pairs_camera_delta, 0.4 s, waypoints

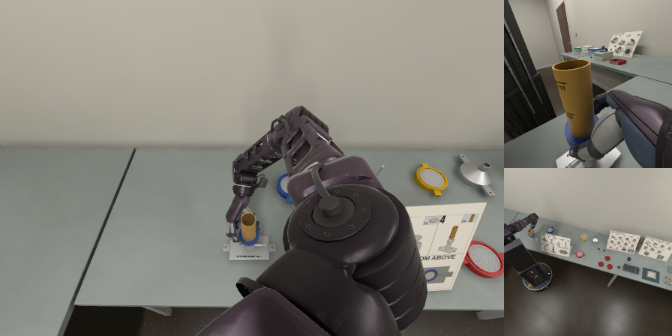R -13 194 700, 42 88 22, -80 47 -36, 53, tips 12 5 104, 20 70 105, 5 70 105, -9 35 48, -18 35 43. Base. Head -52 53. Camera 1641, 0 -60 -80

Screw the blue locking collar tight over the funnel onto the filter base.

position x=+4 y=+0 z=+1 rotation rx=-0.2 ry=+27.4 rz=+36.3 grip=-14 thumb thumb_x=+2 thumb_y=+22 thumb_z=-2 index index_x=-1 index_y=-11 index_z=-1 middle middle_x=+0 middle_y=-10 middle_z=-2 ring ring_x=+0 ring_y=+0 ring_z=+0 little little_x=+1 little_y=+0 little_z=+0 | base forward=+0 left=+0 turn_left=+0.0
